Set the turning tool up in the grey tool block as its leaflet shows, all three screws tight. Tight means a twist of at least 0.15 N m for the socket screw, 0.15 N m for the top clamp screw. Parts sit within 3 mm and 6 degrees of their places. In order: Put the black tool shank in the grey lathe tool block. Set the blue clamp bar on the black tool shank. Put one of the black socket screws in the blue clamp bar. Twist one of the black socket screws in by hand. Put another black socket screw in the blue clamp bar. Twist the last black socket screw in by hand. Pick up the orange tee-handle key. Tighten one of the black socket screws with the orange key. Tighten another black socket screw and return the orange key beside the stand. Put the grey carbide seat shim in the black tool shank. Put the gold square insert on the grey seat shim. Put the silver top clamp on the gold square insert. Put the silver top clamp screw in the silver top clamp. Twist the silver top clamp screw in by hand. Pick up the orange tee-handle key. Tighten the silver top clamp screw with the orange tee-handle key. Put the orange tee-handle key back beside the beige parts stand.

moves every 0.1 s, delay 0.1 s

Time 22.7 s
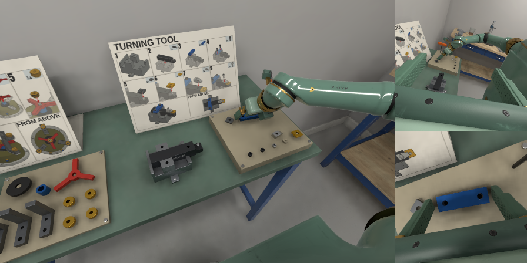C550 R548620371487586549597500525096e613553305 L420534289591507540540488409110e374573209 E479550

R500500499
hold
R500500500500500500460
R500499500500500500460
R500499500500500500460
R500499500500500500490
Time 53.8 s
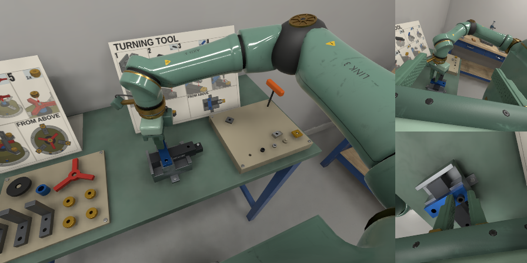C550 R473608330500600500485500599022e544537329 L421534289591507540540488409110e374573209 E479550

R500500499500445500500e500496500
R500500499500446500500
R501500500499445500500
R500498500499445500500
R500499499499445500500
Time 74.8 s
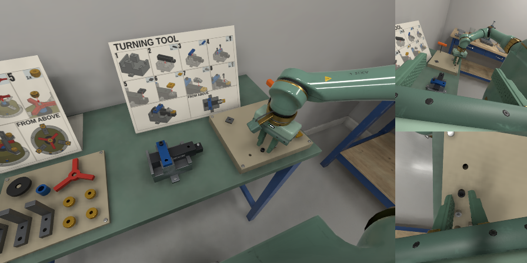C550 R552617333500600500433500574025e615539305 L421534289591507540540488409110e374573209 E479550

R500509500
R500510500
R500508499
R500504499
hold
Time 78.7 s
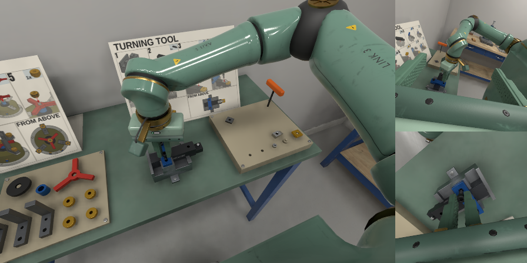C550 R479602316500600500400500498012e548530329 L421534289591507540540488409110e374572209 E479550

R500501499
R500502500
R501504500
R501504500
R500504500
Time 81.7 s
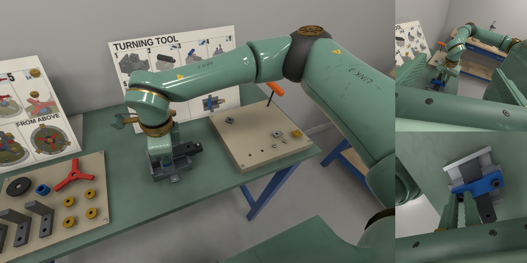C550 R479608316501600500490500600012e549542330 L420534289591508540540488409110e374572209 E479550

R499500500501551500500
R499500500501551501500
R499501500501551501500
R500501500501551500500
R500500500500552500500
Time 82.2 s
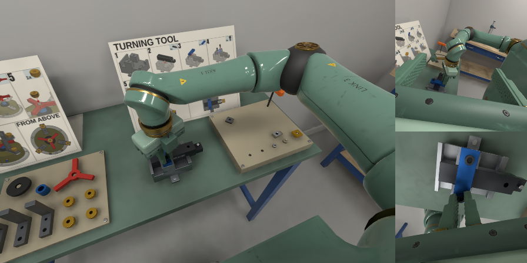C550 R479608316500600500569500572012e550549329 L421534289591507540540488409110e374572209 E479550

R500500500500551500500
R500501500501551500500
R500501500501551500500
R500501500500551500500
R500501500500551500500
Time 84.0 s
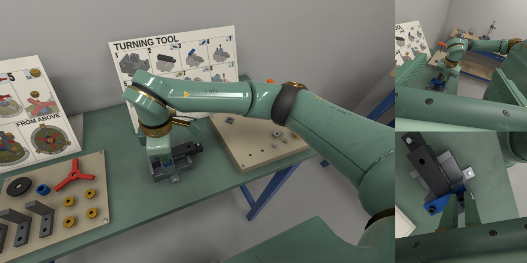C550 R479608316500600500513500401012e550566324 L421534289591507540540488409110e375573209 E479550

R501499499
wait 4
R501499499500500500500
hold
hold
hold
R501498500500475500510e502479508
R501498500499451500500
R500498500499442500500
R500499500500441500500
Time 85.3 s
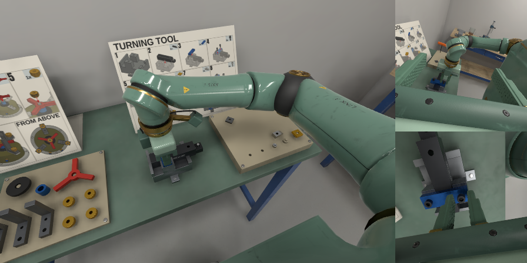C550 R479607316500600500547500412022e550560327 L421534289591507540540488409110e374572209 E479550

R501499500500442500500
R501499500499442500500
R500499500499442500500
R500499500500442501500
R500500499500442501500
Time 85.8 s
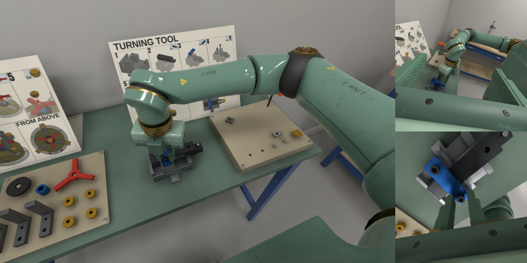C550 R479607316501600500600499503022e550549329 L421534289591507540540488409110e374572209 E479550

R501500500499442500500
R500499500499442500500
R500499500500442500500
R500500500500442500500
R500500500499442500500
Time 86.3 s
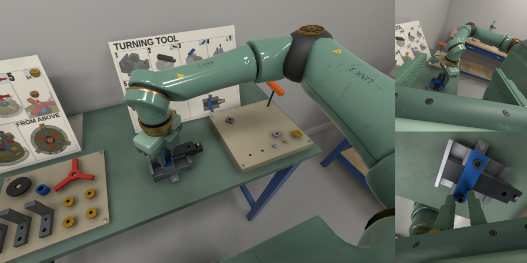C550 R479607316500600500543500590022e549540330 L421534289591507540540488409110e374572209 E479550

R500499500499442501500
R500499500500442501500
R501499499500442500500
R501500499499442500500
R500500500499442500500
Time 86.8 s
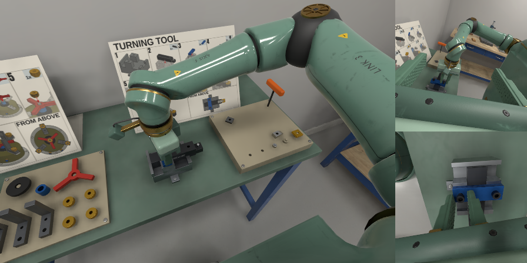C550 R479607316500600500448500586022e548533329 L421534289591507540540488409110e374572209 E479550

R500500500500442500500
R500499500500442500500
R500499500499441500500
R500500499499441500500
R500500500500446500500
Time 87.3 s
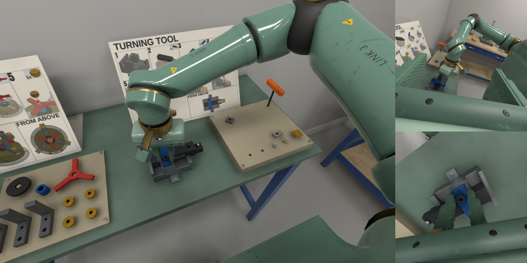C550 R479608316500600500402500481022e546527329 L421534289591507540540488409110e374572209 E479550

R501500500500466500500
hold
hold
R500499499500500500500
hold
R500499500500504500478
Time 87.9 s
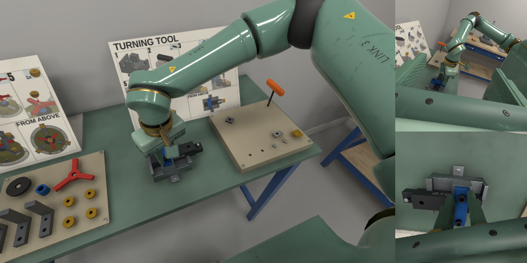C550 R479608316500600500424500435022e545525328 L421534289591507540540488409110e374572209 E479550

R501500500500523500500
R501500500500543500500
R501500500500551500500
R500500500501553500500
R500500500501553500500
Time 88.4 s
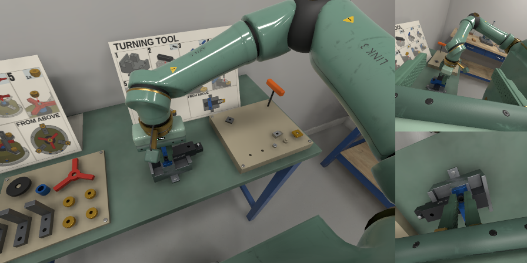C550 R479608316500600500402500482012e546527329 L421534289591507540540488409110e375572209 E479550

R500500500500553500500e505513502
R500500500500553500500
R500500500500553500500
R500500500501554500500
R500500500501553500500
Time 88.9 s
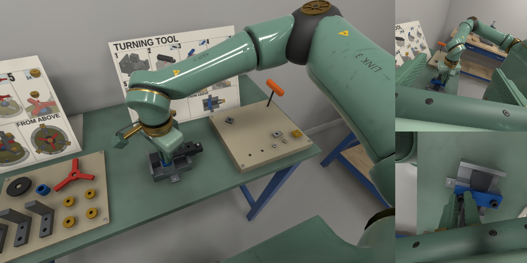C550 R479608316500600500433500574012e548533330 L420534289591507540540488409110e374573209 E479550

R500500500500553500500
R500500500500553500500
R500500500501553500500
R500500501501554500500
R500500501501553500500
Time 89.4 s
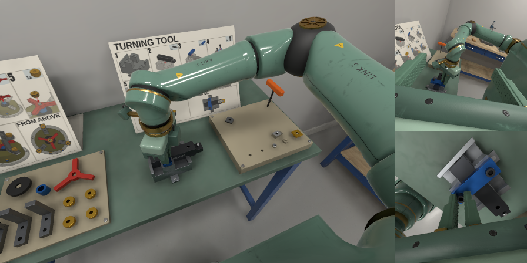C550 R479608316500600500526500597012e549539330 L421534289591507540540488409110e374573209 E479550

R500500501501553500500
R500500501501554500500
R500500501501553500500e503516499
R500500501501552500500
R500500501501553500500
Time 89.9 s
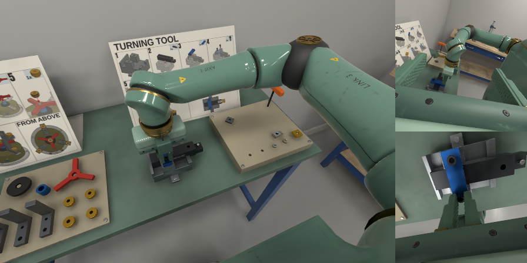C550 R479608316500600500596500529012e550547330 L421534289591507540540488409110e375573209 E479550

R500500501501553500500
R501500501500553500500
R501500501500553500500
R501501501501553499500
R501501501501553499500
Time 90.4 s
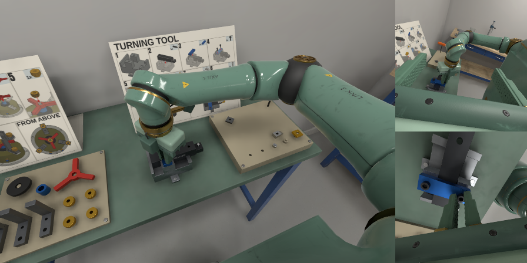C550 R479608316500600500576500435012e551555328 L421534289591507540540488409110e375572209 E479550

R501500501500550500500
R501500501500531500500
hold
hold
hold
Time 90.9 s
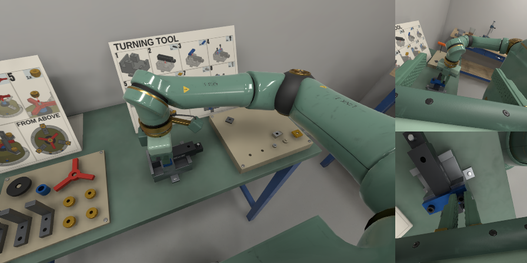C550 R479608316500600500518500402012e551560327 L421534289591507540540488409110e375572209 E479550

R501500500500500500500
hold
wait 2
R500500500500500500500
hold
hold
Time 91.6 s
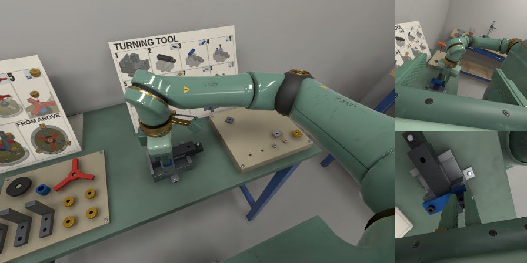C550 R478608316500600500517500401012e551560327 L421534289591507540540488409110e375572209 E479550

hold
R501500500500474500510
R501500501500449500500
R501500501500441500500
R501500499500441500500
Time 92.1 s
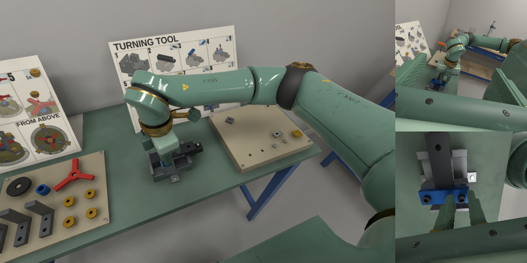C550 R479608316500600500561500421022e551557328 L421534289591507540540488409110e375572209 E479550

R501499499500441500500
R500499500500442500500
R500499500499441500500
R500499499499441500500
R500499499500441501500
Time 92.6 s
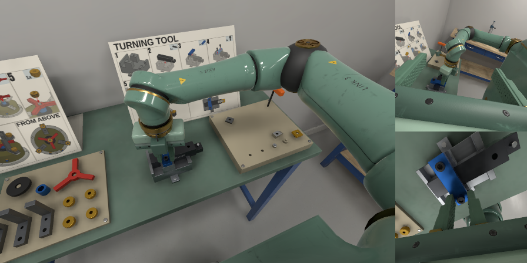C550 R479608316500600500600500509022e550547329 L421534289591507540540488409110e374573209 E479550

R500499499500442501500
R501499500499442500500
R500500500499441500500
R500500500500441500500
R500499500500441500500
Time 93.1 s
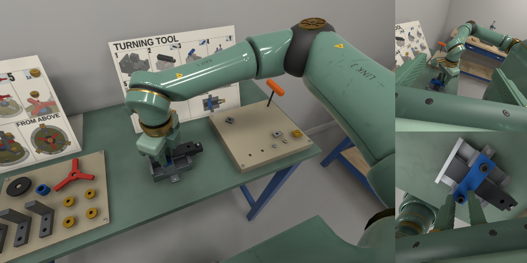C550 R479608316500600500526500597022e549539330 L421534289591507540540488409110e375572209 E479550

R500499500500441500500
R500499500499441500500
R501499499499441500500
R501499499499441501500
R500500500500441500500
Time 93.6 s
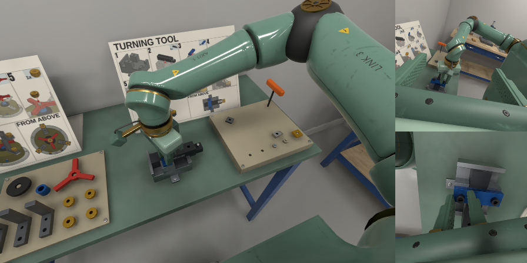C550 R479608316500600500424500565022e547531329 L421534289591507540540488409110e375572209 E479550

R500500500500441500500
R500499500500441500500
R501499499499441500500
R500499499499442500500
R500500500500445500500
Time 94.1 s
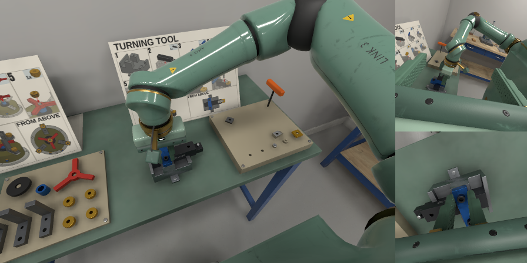C550 R479608316500600500408500461022e545526328 L421534289591507540540488409110e374572209 E479550

R500499500500466500500
R500499500500488500500
hold
hold
R501500499500523500478e504507502
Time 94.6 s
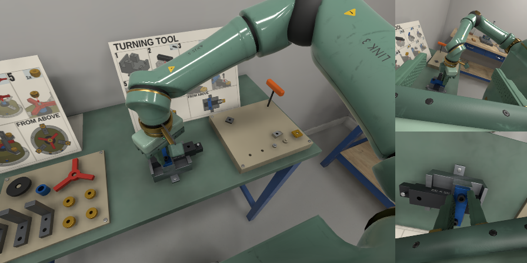C550 R479608316500600500432500427022e544523328 L421534289591507540540488409110e374572209 E479550

R501500499500546500500
R501500500500554500500
R500500500500554500500
R500500500500555500500
R500500500500555500500
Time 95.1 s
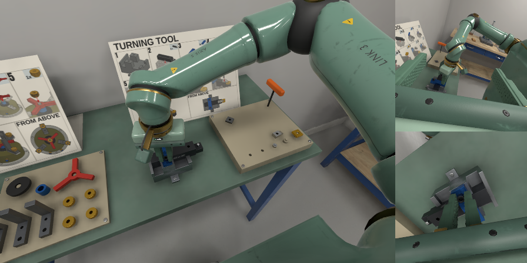C550 R479608316500600500400500503012e546527329 L421534289591507540540488409110e374572209 E479550

R500500500500554500500
R500500500501554500500
R500500500501555500500
R500500500500555500500
R500500500500554500500
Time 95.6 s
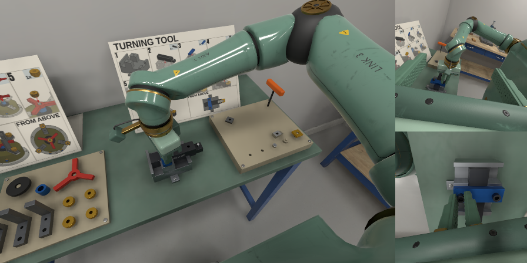C550 R479608316500600500451500587012e548532329 L421534289591507540540488409110e374572209 E479550

R500500500501554500500
R500500500501554500500
R500501500500554500500
R500501501500554500500e503516500
R500501501501555500500
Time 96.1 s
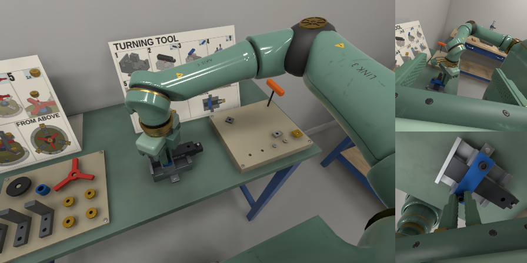C550 R479608316500600500549500587012e549538330 L421534289591507540540488409110e374572209 E479550

R500501501501554500500
R500501501501554500500
R500501501500554500500
R500501501500554500500
R500501501501554500500
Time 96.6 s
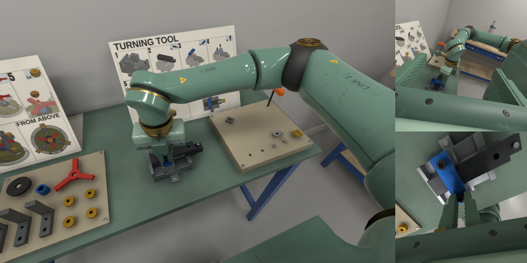C550 R479608316500600500600500503012e550547330 L421534289591507540540488409110e374572209 E479550

R501501501501554499500
R501501501500554500500
R501501501500555500500
R501501501501555500500e499519495
R501501501501550499500
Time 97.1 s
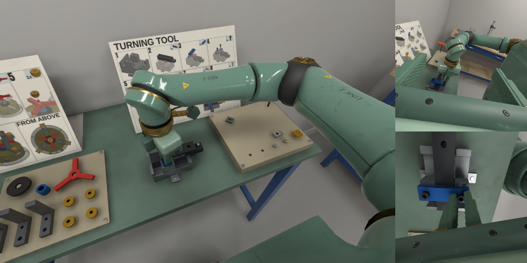C550 R479608316500600500554500416012e551555328 L421534289591507540540488409110e375572209 E479550

R501501501500531500500
R501501500500511500500
hold
hold
R500500500500500500500
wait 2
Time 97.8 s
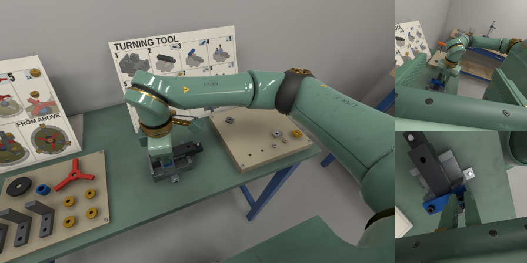C550 R479608316500600500518500402012e551560327 L421534289591507540540488409110e375573209 E479550

hold
R500500500500500500500
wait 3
R500500500500495500510
R501500500500474500500
R501500500500452500500
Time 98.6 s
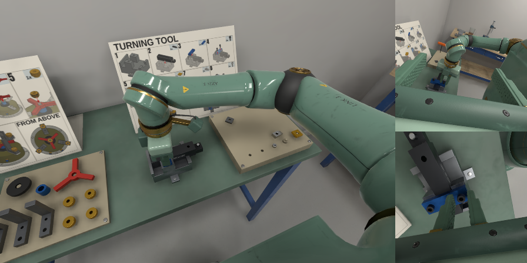C550 R478608316500600500526500403022e550559327 L421534289591507540540488409110e374573209 E479550

R501500500500443500500
R500500500500442500500
R500499500499441500500
R500499500499441500500
R500499500500441500500
